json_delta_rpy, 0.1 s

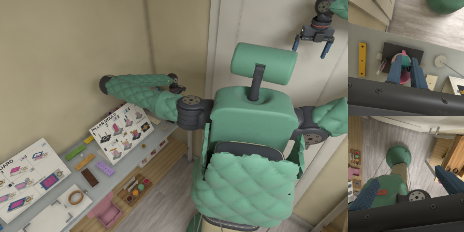R 347 -235 782, 0 0 -100, 0 -100 0, 110. L 644 435 167, -9 -18 -98, -90 44 0, 17. Base. Camera -651 135 1289, 70 18 -69, 21 -98 -4

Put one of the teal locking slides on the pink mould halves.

{"right": {"position": {"x": -0.3, "y": -0.1, "z": 0.1}}, "left": {"position": {"x": -0.3, "y": -0.1, "z": -9.8}, "grip": 0.00}}
